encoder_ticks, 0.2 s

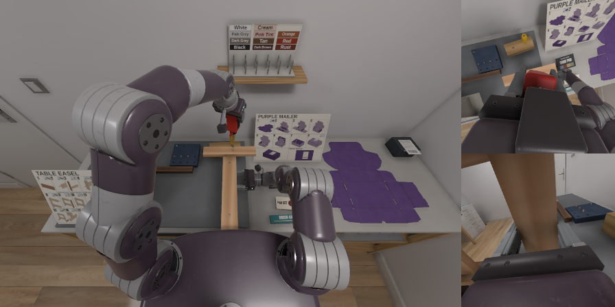R joints 6 77 57 24 -95 -92 -158, 442 -8 137, 2 100 0, 100 -2 0, 70. L joints -25 17 6 93 0 34 1, 524 -29 477, 45 -21 -87, -42 -91 0, 46. Torso joints 855. Base. Head -1 53. Camera 18 -2 922, 60 -1 -80, -2 -100 0
2121,2927,2697,2316,966,1003,248,70,1760,2243,2118,3108,2043,2431,2058,46,855,0,0,2048,2033,2651

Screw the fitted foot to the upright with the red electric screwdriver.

2121,2928,2696,2316,966,1002,249,60,1761,2243,2118,3108,2044,2431,2057,36,855,0,0,2048,2034,2651
